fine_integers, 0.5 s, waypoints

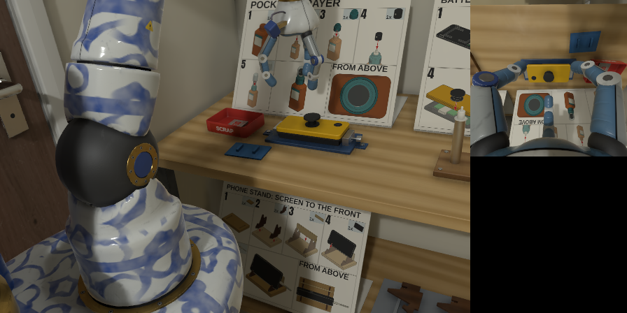R 538 5 171, 0 0 -100, 46 89 0, 80, tips 0 -48 147, 41 24 146, -41 24 147. Camera -217 -386 459, 71 53 -47, 55 -83 -12
53848,493,17149,-7501,-30461,-42,7952,0,-4778,14653,4123,2372,14644,-4143,2411,14665

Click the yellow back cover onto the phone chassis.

done
